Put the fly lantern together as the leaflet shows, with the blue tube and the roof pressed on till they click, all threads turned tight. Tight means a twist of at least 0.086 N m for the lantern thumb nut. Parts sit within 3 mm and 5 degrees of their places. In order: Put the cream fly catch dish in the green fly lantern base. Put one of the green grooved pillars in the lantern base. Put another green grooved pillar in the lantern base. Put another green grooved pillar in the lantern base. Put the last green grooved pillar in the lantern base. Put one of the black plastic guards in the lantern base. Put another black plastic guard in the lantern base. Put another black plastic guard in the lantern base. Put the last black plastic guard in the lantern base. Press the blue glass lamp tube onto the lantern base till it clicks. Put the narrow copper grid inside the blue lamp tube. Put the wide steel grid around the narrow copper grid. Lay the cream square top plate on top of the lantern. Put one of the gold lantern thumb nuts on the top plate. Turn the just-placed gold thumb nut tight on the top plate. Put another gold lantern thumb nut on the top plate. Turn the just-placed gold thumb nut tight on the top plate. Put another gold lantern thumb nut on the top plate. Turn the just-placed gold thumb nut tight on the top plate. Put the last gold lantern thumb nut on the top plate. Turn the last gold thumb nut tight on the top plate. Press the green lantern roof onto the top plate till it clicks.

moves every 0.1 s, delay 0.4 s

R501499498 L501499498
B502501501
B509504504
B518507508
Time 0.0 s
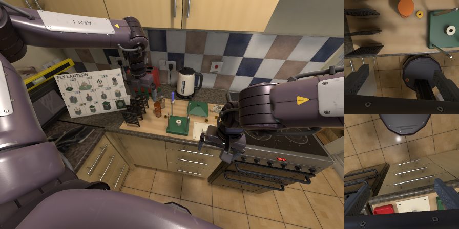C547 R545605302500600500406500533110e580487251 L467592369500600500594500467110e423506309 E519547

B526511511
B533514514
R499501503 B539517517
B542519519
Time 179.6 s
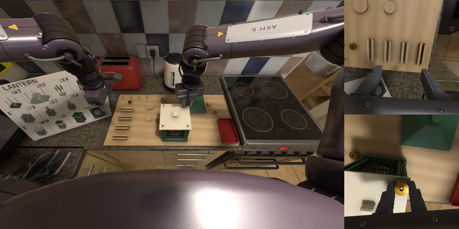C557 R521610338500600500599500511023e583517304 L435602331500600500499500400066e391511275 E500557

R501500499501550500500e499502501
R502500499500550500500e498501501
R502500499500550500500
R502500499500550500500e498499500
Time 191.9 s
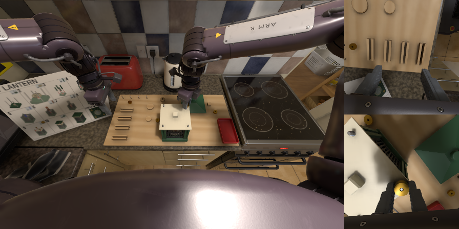C557 R521611338501600500565500576024e581514303 L435603331500600500499500400066e391511274 E500557

R501499499500553500500
R501499499501553500500e498500501
R501499499500553500500e498498500
R501499499500553500500e496500501
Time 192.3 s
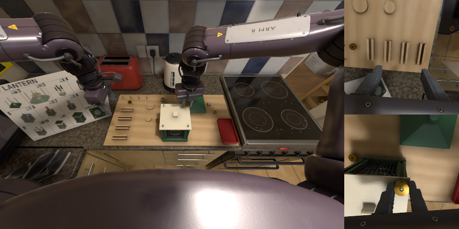C557 R521611338500600500600500506024e583518304 L435602331500600500499500400066e391511274 E500557

R501499499500552500500e498501501
R501499499500552500500e498503502
R501499499500553500500e497500501
R501499499500553500500
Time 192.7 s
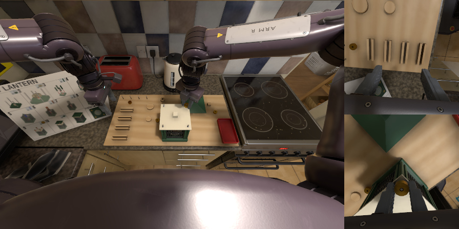C557 R521611338500600500573500432024e583517304 L435603331500600500499500400066e391511274 E500557

R501499499500553499500e497499501
R501499499500552500500e497498500
R501499499500552500500e498499500
R501499499500553500500e498500501
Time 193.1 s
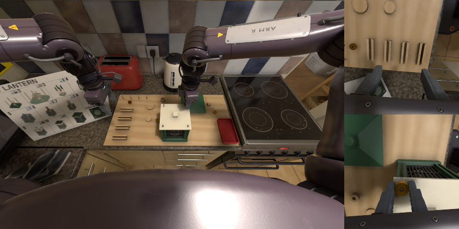C557 R521611338500600500501500400024e583518304 L435603331500600500499500400066e391511274 E500557

R501499499500551500510
R501499499500544500500
R501499499500532500500e500506502
R501499499500505500500
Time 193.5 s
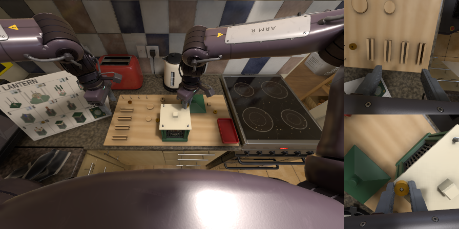C557 R521611338500600500429500430024e583517304 L435602331500600500499500400066e391511274 E500557

R501500498500479500500
R501500498500461500500
R501499498500451500500e494489497
R502499498500448500500
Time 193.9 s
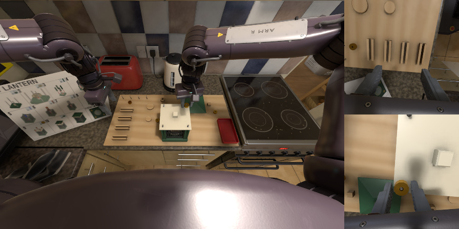C557 R521611338500600500401500487034e584520305 L435603331500600500499500400066e391511274 E500557

R501499498500448500500
R501500499500448500500e493489497
R501500499500447500500
R501499499500447500500e492488496
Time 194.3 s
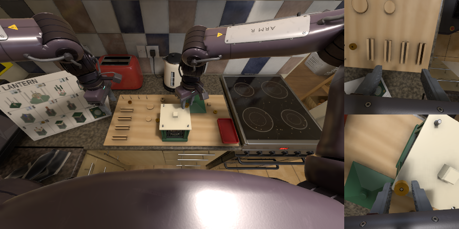C557 R521611338500600500420500440034e582517304 L435602331500600500499500400066e391511274 E500557

R501499498500447501500
R501499498500448501500e492488495
R501500499500448500500
R501499499500447500500
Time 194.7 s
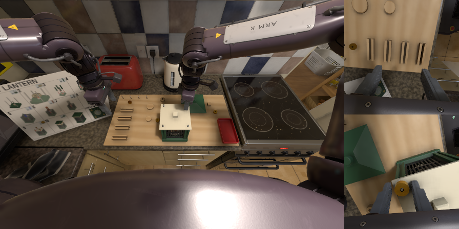C557 R521611338501600500488500401034e580512302 L435602331500600500499500400066e391511274 E500557

R501499499500447500500e496497499
R501499499500448500500e500502501
R502500499500448501500
R502500499500447501500e499501501
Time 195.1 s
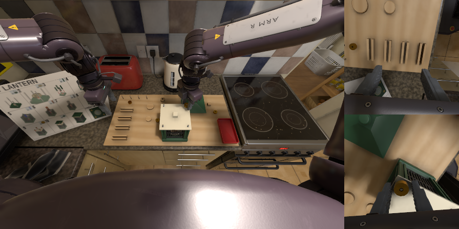C557 R521611338500600500563499422034e577506300 L435603331500600500499500400066e391511274 E500557

R501499498500447500500e498501502
R501499498500448500500e499503503
R501499499500448500500e499502502
R501500499500447500500e499503502
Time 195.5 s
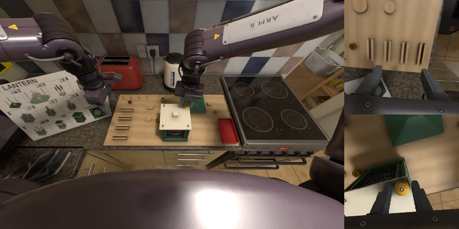C557 R521611338500600500600500492034e576504299 L435602331500600500499500400066e391511274 E500557

R501500499500447500500
R501499499500447501500e498501501
R501499498500447501500e501504502
R501500498500448500500e499502502
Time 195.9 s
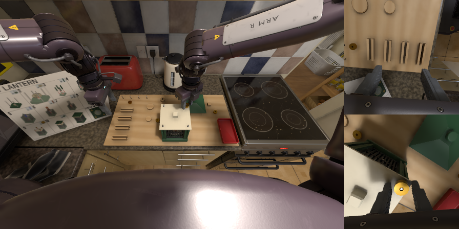C557 R521611338500600500575500566034e576505299 L435603331500600500499500400066e391511274 E500557

R501499499500449500482e496499501
R501499499500456500500
R501500499500467500500e500504502
R501500499500482500500
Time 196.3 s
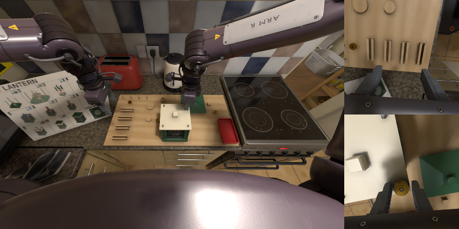C557 R521611338500600500503500600034e576505299 L435602331500600500499500400066e391511274 E500557

R502499499500494500500
hold
hold
hold
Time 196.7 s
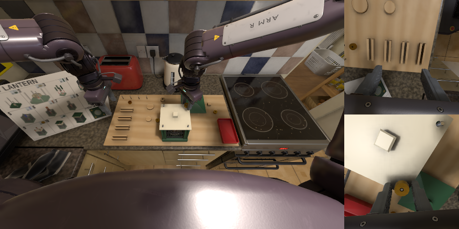C557 R521611338500600500442500581034e576505299 L435603331500600500499500400066e391511274 E500557

R502499499500500500490
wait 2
R501499499500514500500
R501499499500529500500
R501499499500540500500
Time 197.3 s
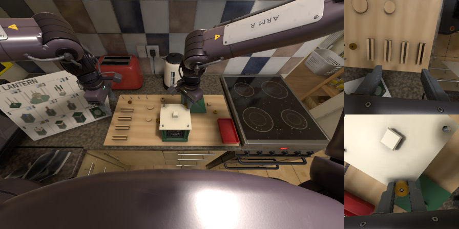C557 R521611338500600500437500578022e576505299 L435602331500600500499500400066e391511274 E500557

R502499499500548500500
R502499499500551500500
R502499499500552500500
R502499499500552500500
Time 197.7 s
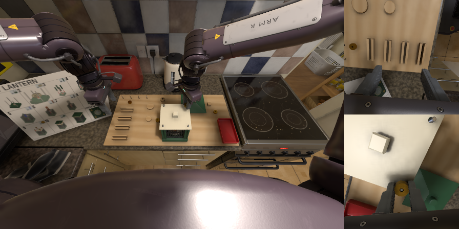C557 R521611338500600500462500593022e577507300 L435602331500600500499500400066e391511274 E500557

R501499499500552500500
R501499499500552500500
R501499499500552500500e501509504
R501499498500552500500
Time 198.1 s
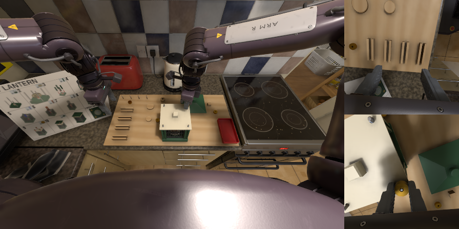C557 R521611338500600500539500592022e581512302 L435602331500600500499500400066e391511274 E500557

R501499498500552500500e498500501
R501499498500552500500
R501499498500552499500e497498500
R501499498500553499500
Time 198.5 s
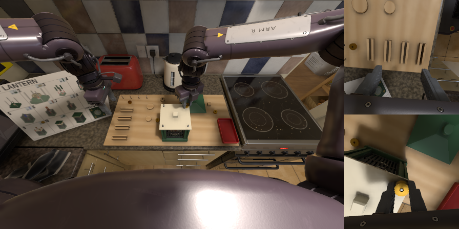C557 R521611338500600500593500537022e583517304 L435602331500600500499500400066e391511274 E500557

R501499498500553499500e497499501
R501499499500552500500e497497500
R501499499500552500500e498500501
R501499499500552500500e497500501
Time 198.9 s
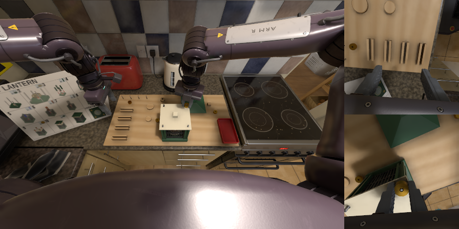C557 R521611338500600500591500459022e583518304 L435602331500600500499500400066e391511274 E500557

R501499499500552500500
R501499499500553500500e497500501
R501499499500553500500
R501499499500546500500e499504502
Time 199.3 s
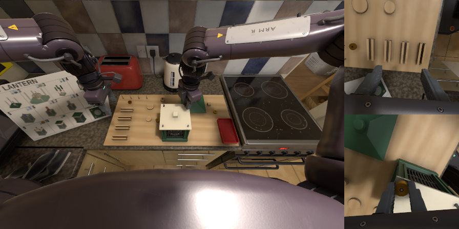C557 R521611338500600500534500406022e583518304 L435603331500600500499500400066e391511274 E500557

R501499499500536500490e498501501
R502499498500521500490
R502499498500508500490
hold
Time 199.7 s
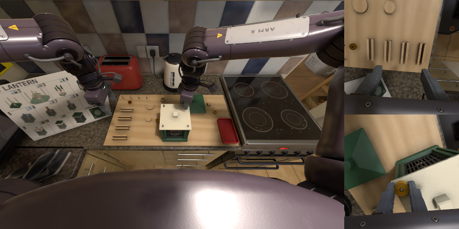C557 R521611338500600500460500408024e583518304 L435603331500600500499500400066e391511274 E500557

hold
hold
hold
hold
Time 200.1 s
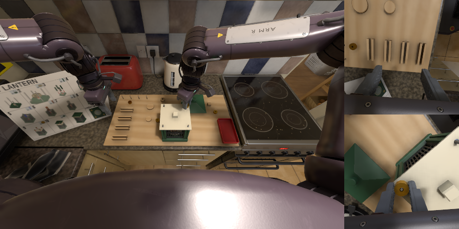C557 R521611338500600500439500421024e583518304 L435603331500600500499500400066e391511274 E500557

hold
hold
R502499498
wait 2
R502499498500513500500
R502499498500527500500e497497500
R501499498500539500500e496495499
R501499499500545500500
R501499500500542500500
R501499500500534500510
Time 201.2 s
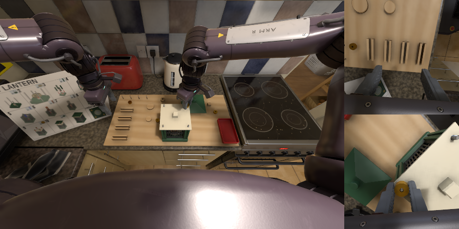C557 R521611338500600500428500430024e584519304 L435603331500600500499500400066e391511274 E500557

R502499499500519500500
R502499498501507500500
hold
hold
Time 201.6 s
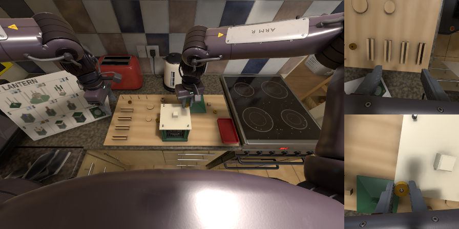C557 R521611338500600500402500482024e584519305 L435602331500600500499500400066e391511274 E500557

hold
hold
hold
hold
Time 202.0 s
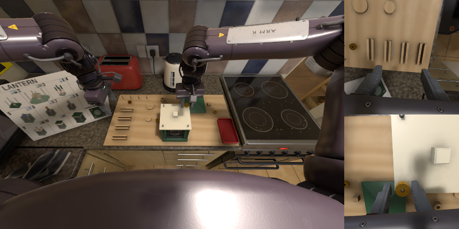C557 R521611337500600500400500494034e584521305 L435602331500600500499500400066e391511274 E500557

R500500499
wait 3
R501493499500500500504e497494499
R501486499500497500500e497489497
R502481499500487500500e496479492
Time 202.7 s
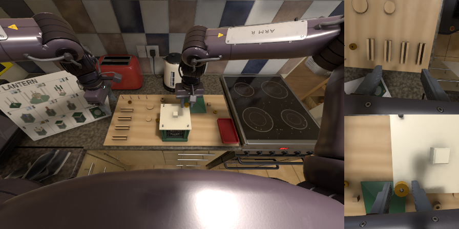C557 R521611338500600500400500494034e584521305 L435602331500600500499500400066e391511274 E500557

R505478500500476500500e496476489
R513482503500467500500e502482489
R521492505499462500500e507490491
R526505507499459500500e509497494
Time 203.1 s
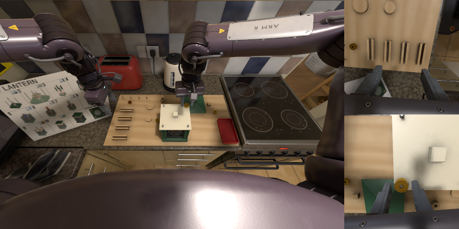C557 R521607338500600500401500489035e584518304 L435603331500600500499500400066e391511274 E500557

R526514508500458500500e510504498
R525518507500458500500e509506500
R524519507500458500500e507503499
R524518507501458500500e510509500
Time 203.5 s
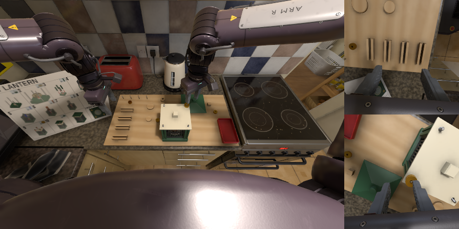C557 R527602340500600500419500441038e585510299 L435602331500600500499500400066e391511275 E500557

R524518506501458500500e513516502
R524519506500458500500e513519503
R524519507500458500500e510517503
R524519507500458500500e510517502
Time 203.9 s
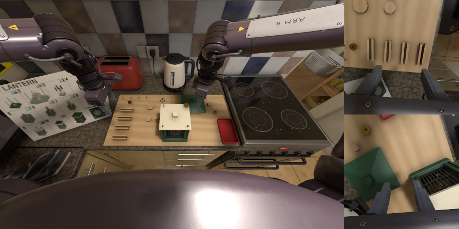C557 R538610344500600500471500404038e589511298 L435603331500600500499500400066e391511274 E500557

R524518507500458500500e511519502
R524518507500457500500e510518501
R524518507501457500500e508516501
R524519506500458500500e508518501
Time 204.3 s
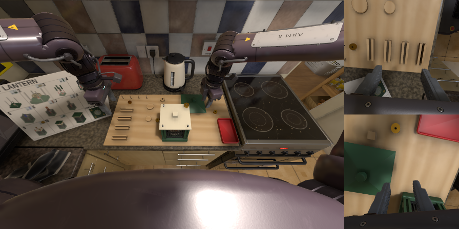C557 R548619347500600500534500406038e596518298 L435602331500600500499500400066e390511274 E500557

R523518507500458500500e507519501
R523519507500458500500e505516501
R522519506500459500500e505517501
R519518505501463500500e502514502
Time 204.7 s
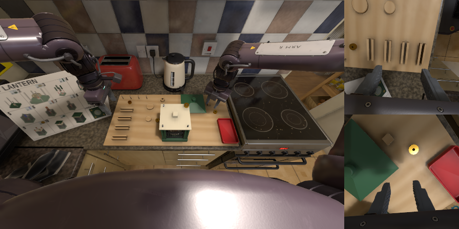C557 R559627351500600500584500446038e601526298 L435602331500600500499500400066e390511274 E500557

R515517504501468500500e501513502
R509514502500478500500e501513502
R504511500500488500500e498508503
R501505500
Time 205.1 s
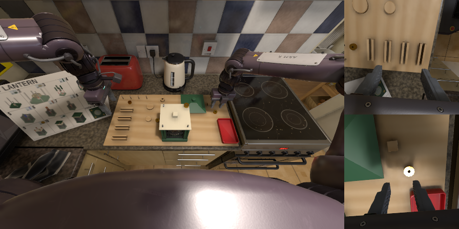C557 R568636354500600499600500505038e604533297 L435602331500600500499500400066e390511274 E500557

hold
R499499499
hold
hold
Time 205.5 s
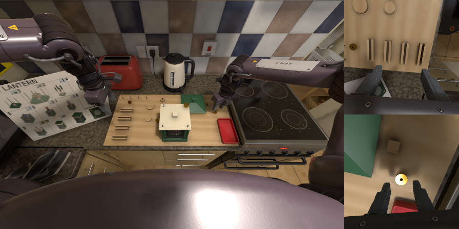C557 R572642355500600500594500534038e605537298 L435602331500600500499500400066e390511274 E500557

hold
R500504498
R500510498500499501500
R500516499
R501519499500500500500
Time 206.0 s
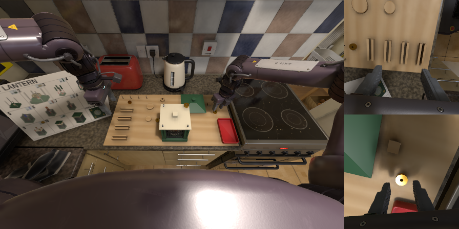C557 R572642355500600500594500533038e605538298 L435602331500600500499500400066e390511274 E500557

R501515499
R500509498
R500504498
hold
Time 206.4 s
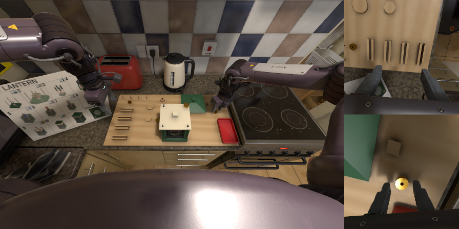C557 R572648355500600500594500534038e604540299 L435602331500600500499500400066e390511274 E500557

hold
R500499499500500500482
hold
hold
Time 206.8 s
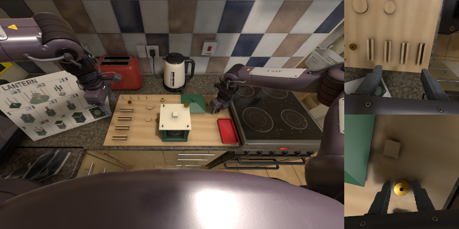C557 R572651355500600500594500534038e604542299 L435602331500600500499500400066e390511274 E500557

hold
hold
R500499499501500500492
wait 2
R500499499500500500504
